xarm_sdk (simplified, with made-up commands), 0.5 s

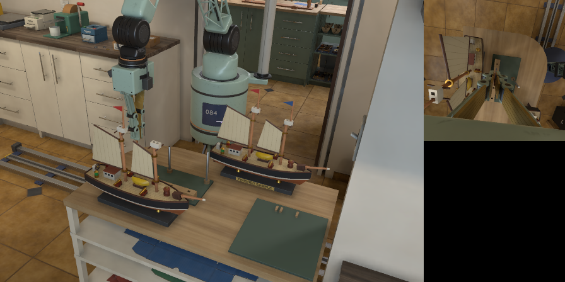R 725 -187 1019, 1 0 -100, -97 26 -1, 4. Base. Camera 1814 217 1635, -87 -12 -49, -16 99 4
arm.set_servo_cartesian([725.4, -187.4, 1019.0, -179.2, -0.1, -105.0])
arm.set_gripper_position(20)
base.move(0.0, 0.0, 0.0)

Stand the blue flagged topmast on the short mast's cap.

arm.set_servo_cartesian([788.6, -141.2, 1105.5, -179.8, -0.3, -105.9])
arm.set_gripper_position(0)
base.move(-0.1, 0.0, 0.0)
